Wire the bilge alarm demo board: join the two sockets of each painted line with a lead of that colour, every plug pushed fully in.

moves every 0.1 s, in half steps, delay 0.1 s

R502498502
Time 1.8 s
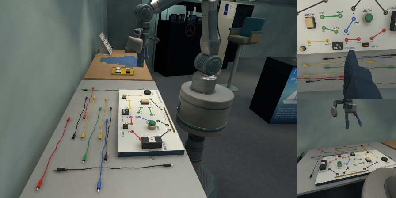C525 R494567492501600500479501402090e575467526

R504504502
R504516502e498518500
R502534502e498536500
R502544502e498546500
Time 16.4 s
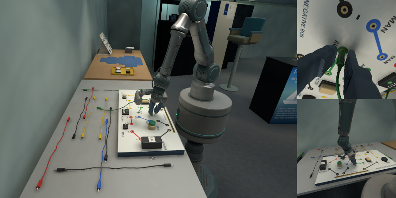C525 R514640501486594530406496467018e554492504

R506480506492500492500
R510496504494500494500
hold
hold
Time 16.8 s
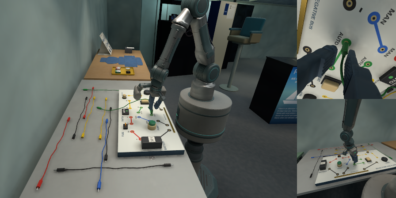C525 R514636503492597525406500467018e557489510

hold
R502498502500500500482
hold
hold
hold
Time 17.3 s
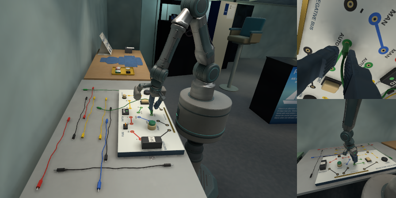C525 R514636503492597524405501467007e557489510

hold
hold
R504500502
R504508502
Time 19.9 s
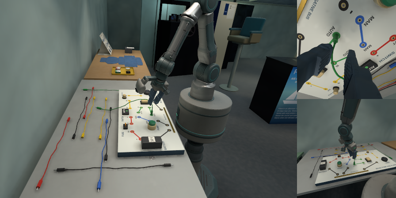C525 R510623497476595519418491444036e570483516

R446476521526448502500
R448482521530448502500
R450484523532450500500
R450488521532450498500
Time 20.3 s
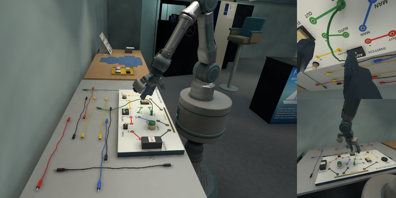C525 R498617501466591525447503416055e569483517

R452490521532452498500
R454492519534452496500
R454492519534452496500
R456492519536454494500
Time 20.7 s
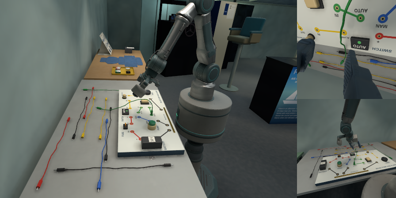C525 R487616505458585532481526405055e564485515

R456492519536454494500
R456490517536454494500
R456488519538456494500
R456486517538456494500
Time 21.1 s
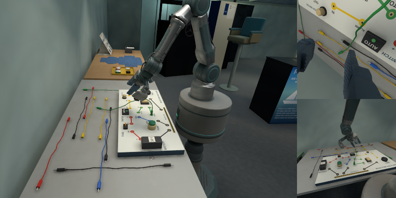C525 R477615509450578537516550415055e559487513

R456484517540456494477
R458482517540458494500
R458484517540458492500
R456484519542460492500
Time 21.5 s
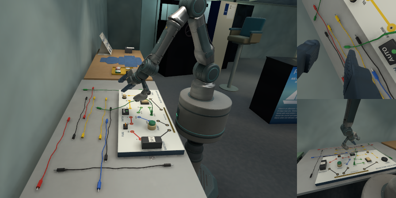C525 R467612513441570541543570443037e555489512

R456484519542460492500
R456488517544462493500
R456492517544462493500
R456496517544464491500
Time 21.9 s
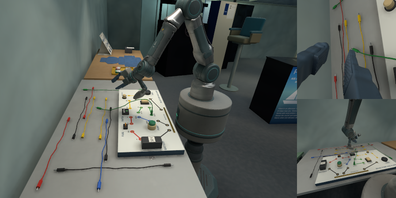C525 R457609517433561543560578483032e550491512

R456500517546464489500
R456506517546466489500
R458512517546466489500
R460518518546466489500
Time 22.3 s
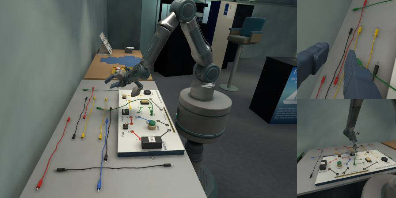C525 R447610520427553543566571526032e543496512

R460522516546466489500
R460530516546468487500
R462538514546468487500
R466546514546468487500
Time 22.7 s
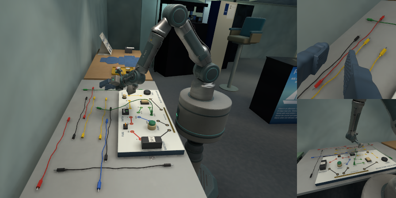C525 R438616524421547540561548563032e533503513

R470554512546468485500
R474560510546468485500
R476564510546468485500
R482566508542470485500
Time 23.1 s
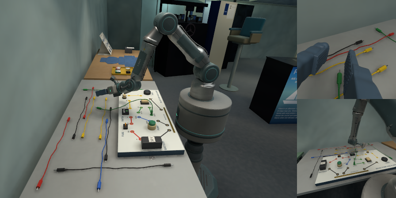C525 R430628526417543536546515588032e522513513

R486562506536472486500
R492556506522482490500
R494546504508494496500
R498524502502500498500
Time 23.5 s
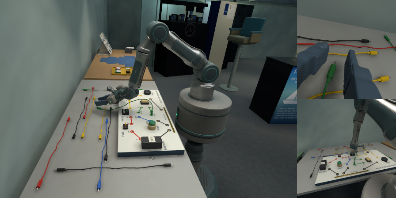C525 R427642527415543531528487595032e514524515

R502506500
hold
hold
R500504498498498500489
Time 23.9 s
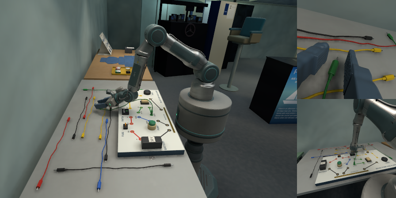C525 R426645527416543532528485595032e512527514

R500512494498498502500
R502516494
R502514498
R502508502
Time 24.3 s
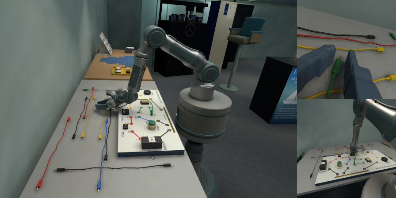C525 R426648526415543530527486595021e511530513

R502504502
R502504500
R502504500
R502502502
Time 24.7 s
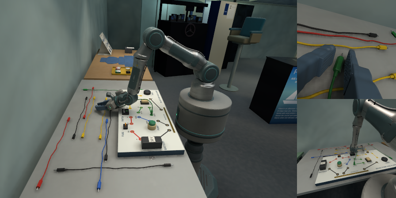C525 R426650526415543530527486595021e510531513

R502500502500500500492
R502502502
R502504500500500500488
hold
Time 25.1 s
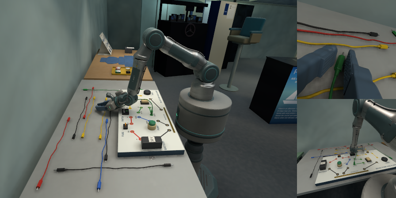C525 R426651526415543530527486595014e509532513

R502502500
hold
R502502502500500502497
hold
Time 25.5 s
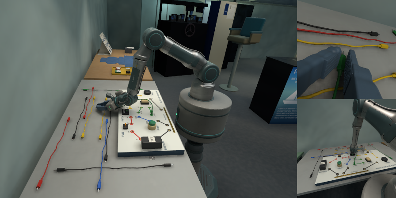C525 R426651526415544530527486595012e509532513

hold
R508472502502504500500
R514438504506508500500
R524404506512518498500
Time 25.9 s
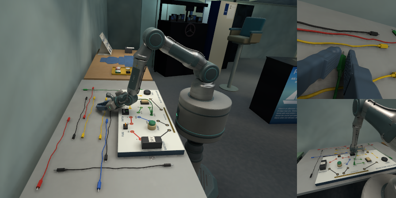C525 R426650526416544531528486595011e510530513

R536392510516530490500
R552392511512536482500
R568404511506538476500
R584424511496536468500
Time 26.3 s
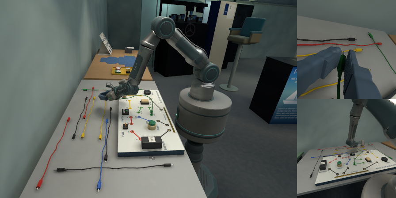C525 R433629528426546550543475587011e523514509

R594444509486534462500
R602464509479532458500
R604480507471530458500
R602492503465528458500
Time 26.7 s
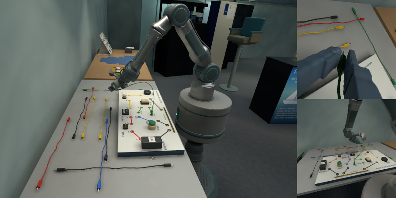C525 R452616529455565561556468576011e538500512

R600498503460526460500
R598502501454524463500
R596502499452522467500
R594502499450522473500
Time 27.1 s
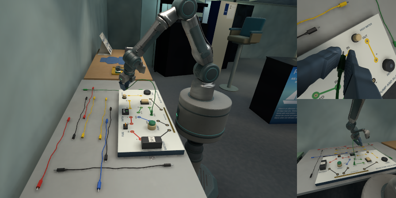C525 R473616530486589544561473574011e547491520

R594506497448524477500
R594510497446526479500
R592516497446528481500
R588530499450532483500
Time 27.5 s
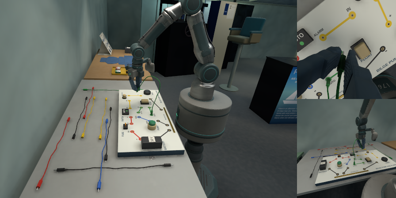C525 R493617528507599509570489570011e556486530

R582542499452534483500
R566560497458534482500
R546572499468530482500
R528570498482518482500
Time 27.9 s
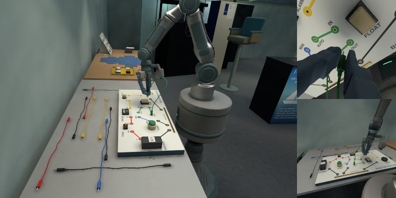C525 R509627528516595472585502553011e553487540

R514554498492506486500
R508532498498500492500
R504514500500500496500
hold
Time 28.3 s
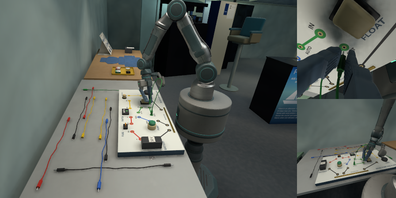C525 R513639527523590462589497546011e540495545

hold
hold
hold
hold
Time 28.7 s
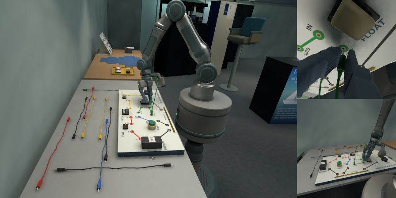C525 R513639527523590462589496545011e539495545

R502500498
R500502496
R500504496
R502506498
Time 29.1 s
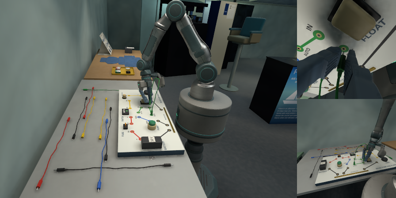C525 R513640527523590462589496546011e539496545

R502506500
R502504500
R502502500
R502502500
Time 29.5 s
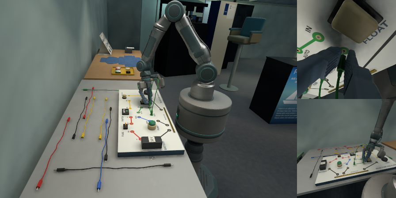C525 R513641527523590462589496546011e538497545

hold
hold
hold
R502500500
R502502500
